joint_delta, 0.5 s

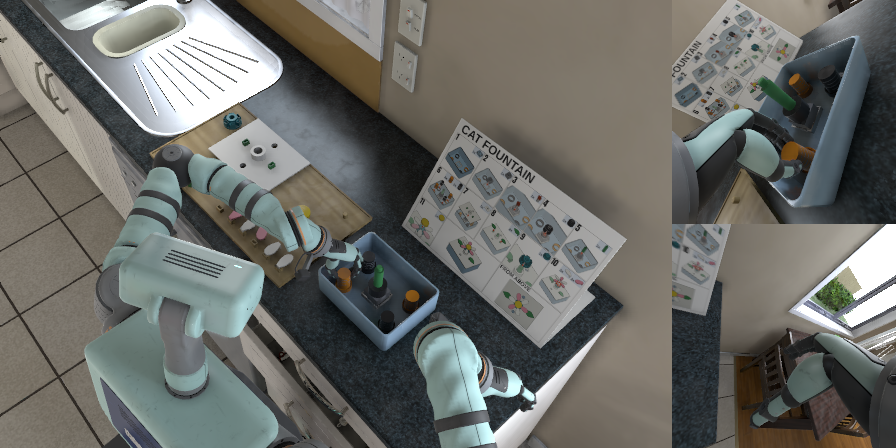R joints 153 105 -104 129 -145 144 -144, 365 -362 284, 0 0 -100, 64 -77 0, 81, tips 13 -10 103, 18 89 104, 3 90 105. L joints 89 59 -73 122 81 -73 77, 477 57 62, 2 -1 -100, -82 57 -2, 23, tips 13 -21 104, 20 -56 106, 6 -56 106. Torso joints 211. Base. Camera -83 -455 1269, 43 41 -80, 69 -72 0

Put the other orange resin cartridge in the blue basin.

L492498498501488503502502t500501500i500499500m500499500 B500500500
